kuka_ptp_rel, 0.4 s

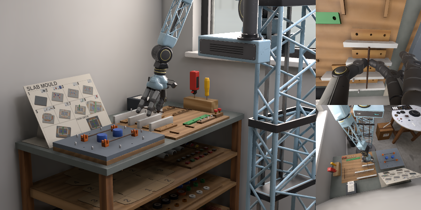R joints 18 64 26 112 -83 18 -27, 636 60 960, 7 8 -99, -21 98 6, 0, tips 0 -13 176, 30 95 176, 0 10 178, -30 103 173. Torso joints 831. Base. Camera -1216 1608 1543, 75 -63 -23, -64 -76 -1

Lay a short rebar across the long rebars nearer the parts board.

PTP_REL {A1 -7.58, A2 -0.74, A3 0.02, A4 4.17, A5 -16.00, A6 -2.41, A7 24.40}
SET_torso({t1 -0.8})
